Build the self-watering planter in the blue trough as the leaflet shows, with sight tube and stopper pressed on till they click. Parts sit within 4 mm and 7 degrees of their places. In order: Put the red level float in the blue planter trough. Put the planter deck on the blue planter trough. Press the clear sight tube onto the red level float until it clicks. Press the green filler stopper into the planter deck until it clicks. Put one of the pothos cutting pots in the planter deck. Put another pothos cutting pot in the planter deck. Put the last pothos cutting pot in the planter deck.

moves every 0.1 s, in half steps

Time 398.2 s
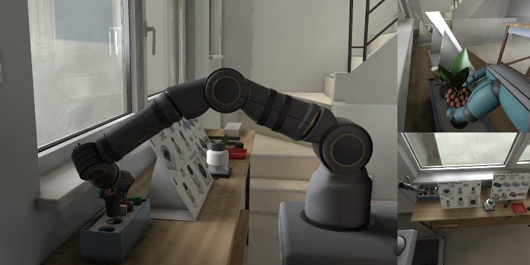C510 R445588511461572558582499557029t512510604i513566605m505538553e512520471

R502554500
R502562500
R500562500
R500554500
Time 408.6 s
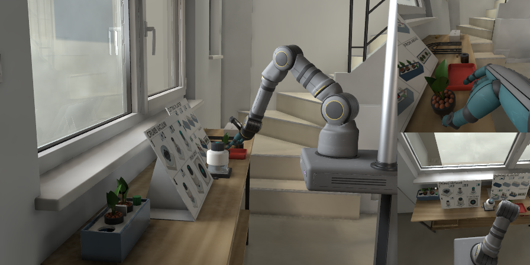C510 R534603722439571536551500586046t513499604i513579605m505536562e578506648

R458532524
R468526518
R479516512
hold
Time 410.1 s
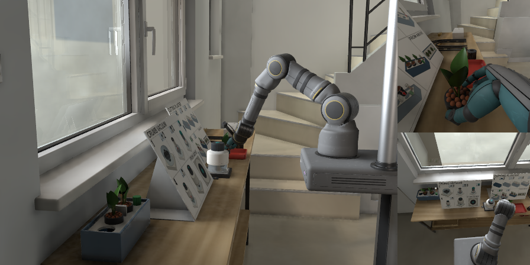C510 R528608726439571536551500586034t513508604i513572605m505536562e573513650

Rt500504500i500496500
Rt500504500i500495500
Rt500504500i500495500
Rt500501500i500499500
Rt500504500i500495500
Rt501509499i501491499m500500497
hold
R500478500t501511499i501490499
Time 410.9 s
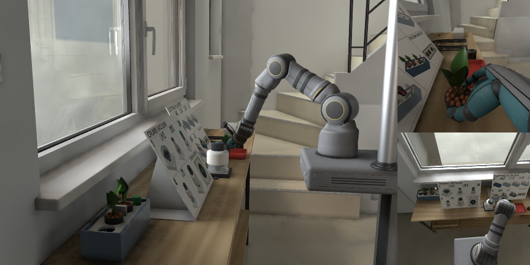C510 R528608726439571536551500586028t513511604i513567605m505536559e573513650

R498438498m500500497
R498392491
R496358481m500500497
R493342466m500500497
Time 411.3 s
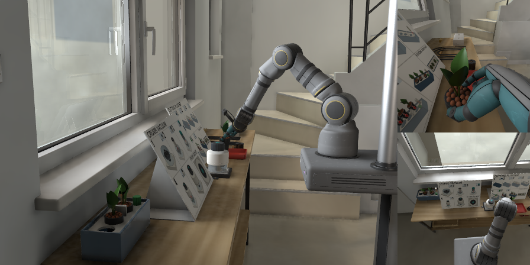C510 R527591724439571536551500586028t513512604i513567605m505536556e577504645

R487338451500502500500
R483354423
R475386391m500501498
R468424361498502498500
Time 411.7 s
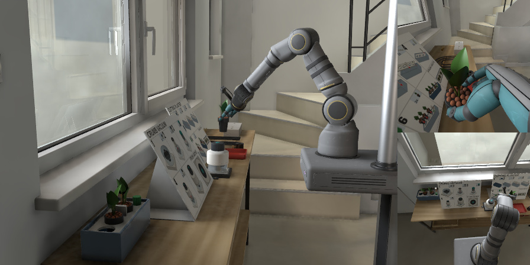C510 R524568711439570537552500586028t513512604i513567605m505537554e588491633

R463460340498504498500
R462484331
R461496327500504500500
R461500327500504500500
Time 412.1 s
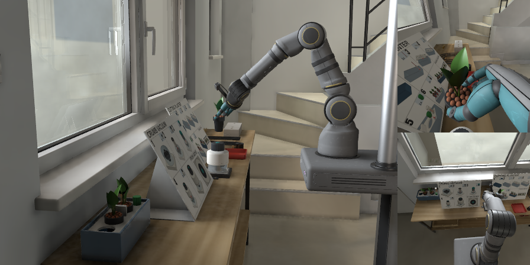C510 R519565687440571538553500585028t513512604i513567605m505538553e593487624

R461502325
R461502325
R461502325500504498500
R461502325
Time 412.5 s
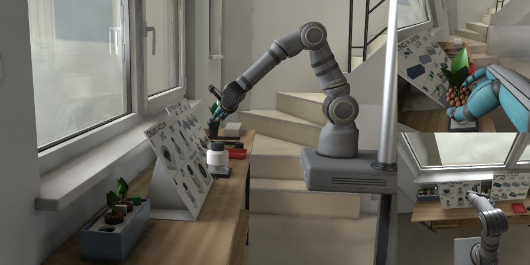C510 R512565656441570539555500584028t513512604i513567605m505538553e591487618

R459502325500504500500
R463502336
R468500353498502500500
R477500391498502500500
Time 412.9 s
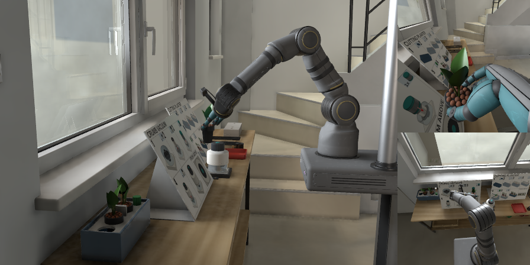C510 R506565629442571540556500583028t513512604i513567605m505538553e583491611

R486500436
hold
hold
hold
hold
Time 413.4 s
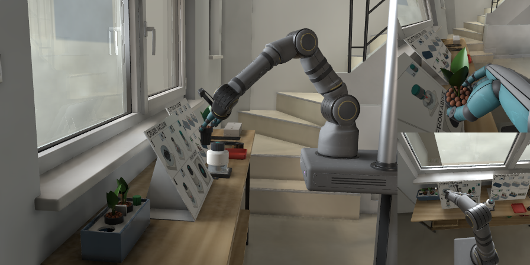C510 R505565624442571540557500582028t513512604i513567605m505538553e580494609

hold
hold
R499500504
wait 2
B500501500
B499504498
B499510496
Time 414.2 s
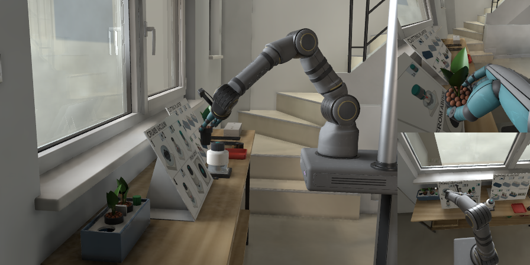C510 R505565624442571540557500582028t513512604i513567605m505538553e580494608

B498516494
B498521491
B497526489
B496532487
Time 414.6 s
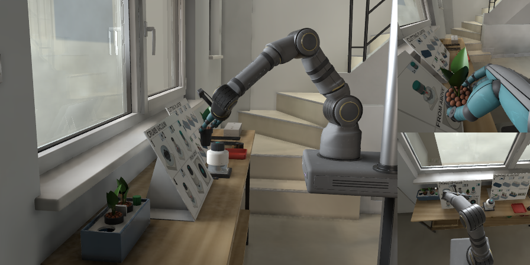C510 R505565620443571541558500581028t513512604i513567605m505538553e580494601

B495537485
R500498500 B495541483
B495546482
B495551480
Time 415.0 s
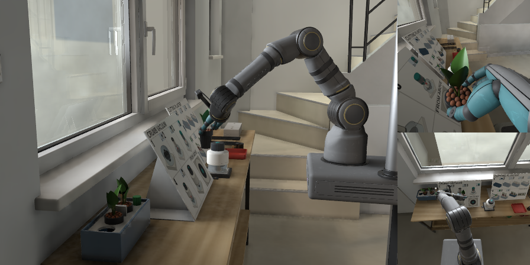C510 R505565609444571544562500578028t513512604i513567605m505538553e579494587

B494555478
B494558476
B493561475
B493565474
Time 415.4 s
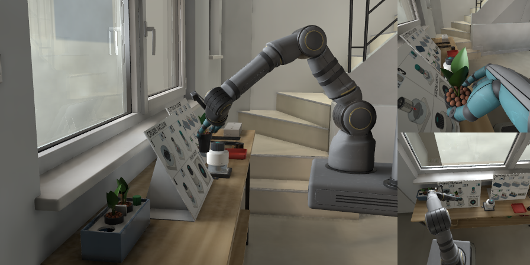C510 R503565592448571548568500574028t513512604i513567605m505538553e576493566

B493568473
B493571471
B493573470
B492574470
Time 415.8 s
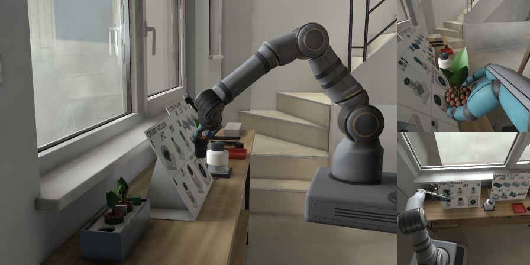C510 R500565574452571552574500568028t513512604i513567605m505538553e570493542

B492575470
B492577469
B493578468
B493578468
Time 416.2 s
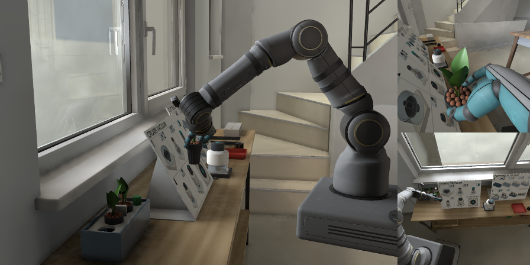C510 R495565554457571556579500561028t513512604i513567605m505538553e562493516

B492577469
B492576469
B492576469
B493575470
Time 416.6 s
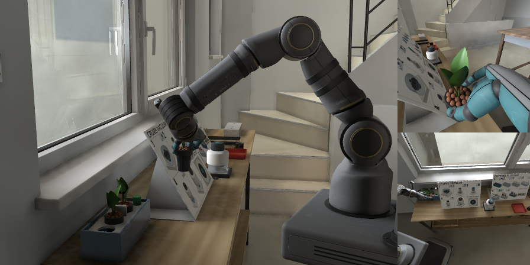C510 R488565534462571560585500553028t513512604i513567605m505538553e551493490

B493573471
R500500502 B493570472
B493568472
B493565473
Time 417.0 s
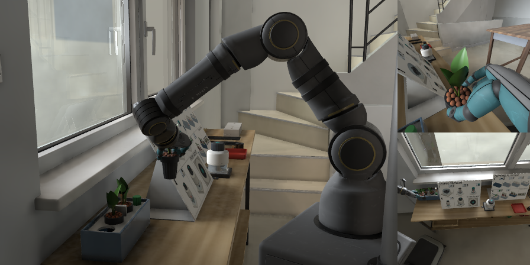C510 R480565519467571562588500547028t513512604i513567605m505538553e539494468

B493562475
B494558477
B494554478
B494550479
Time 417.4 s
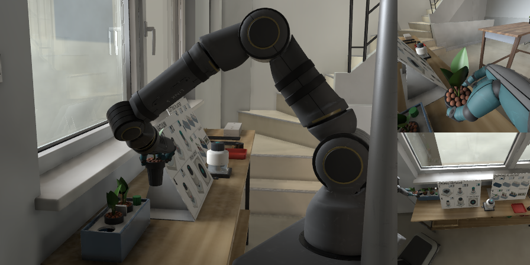C510 R471565503472571565592500540028t513512604i513567605m505538553e528493450

B495546481
B496542483
B496537485
B496532488
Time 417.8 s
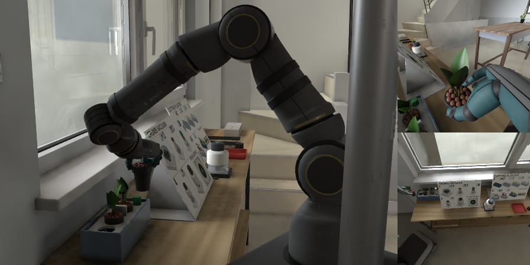C510 R465565493475571566594500535028t513512604i513567605m505538553e519493438

B496526490
B497521491
B498516493
B499510496
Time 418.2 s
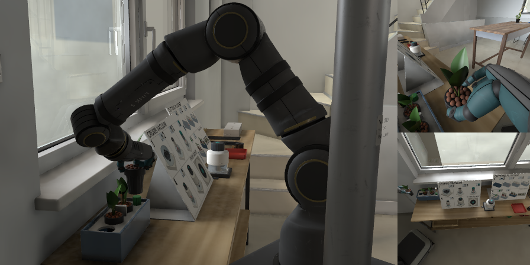C510 R462565488477571567595500533028t513512604i513567605m505538553e514493431

B500505498
hold
hold
hold
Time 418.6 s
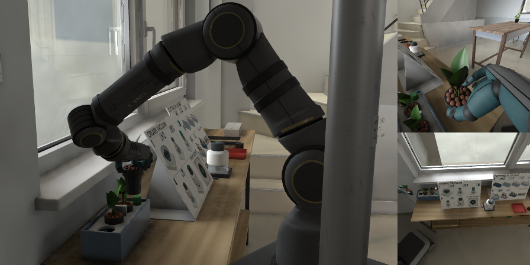C510 R461565488477571567595500532028t513512604i513567605m505538553e513493430

R476508516500498500500
R447520529
R421544544500496500500
R412566548500496500500
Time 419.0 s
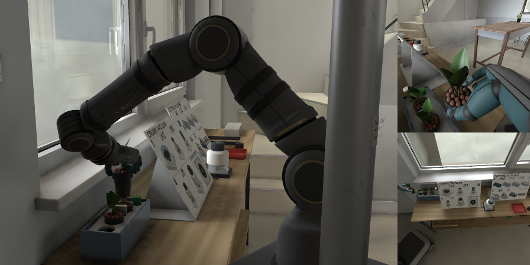C510 R453569492477571566594500533028t513512604i513567605m505538553e507498433

R427586541500496500500
R446596530
R467588518
R481572511
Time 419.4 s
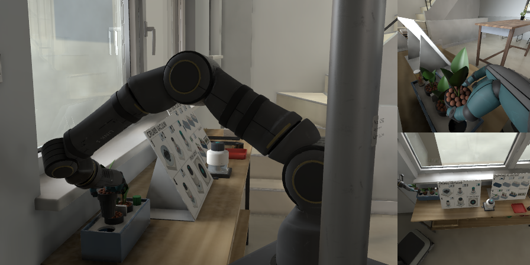C510 R444584497476571566594499534028t513512604i513567605m505538553e497512438

R492544506
R497522504
hold
hold
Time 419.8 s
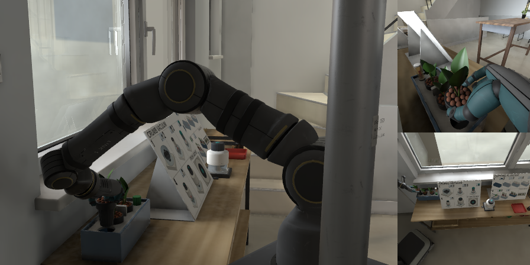C510 R443588498476571566594500535028t513512604i513567605m505538553e495516439

hold
hold
hold
R502498499
hold
hold
R500498500
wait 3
R500510500
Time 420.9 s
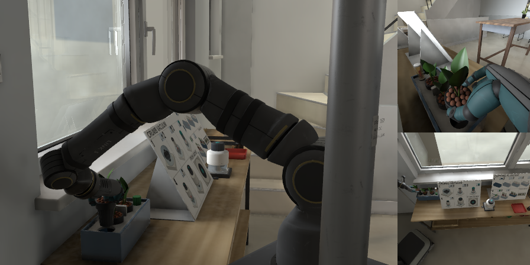C510 R443588497476571566594500535028t513512604i513567605m505538553e495516438

R500522500
R500538500
R503550501
R503556501
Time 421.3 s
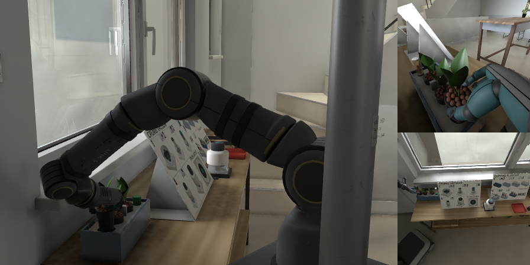C510 R443593497476571566594500535028t513512604i513567605m505538553e493519439

R503556501
R500546500
R500534500
R500522500
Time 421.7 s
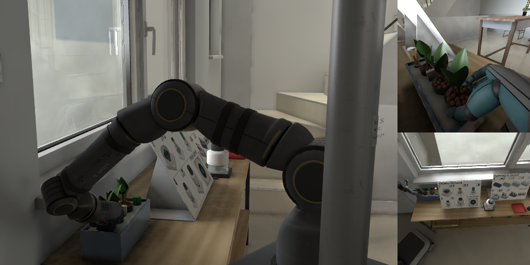C510 R443602497476571566594500535028t513512604i513567605m505538553e491524440

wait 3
Rt500508499i500492499
Rt500503500i500497500
Rt500499500i500501500
Rt500499500i500501500
Rt500498500i500502500
Rt500497500i500502500
Rt500494500i500506500m500500501
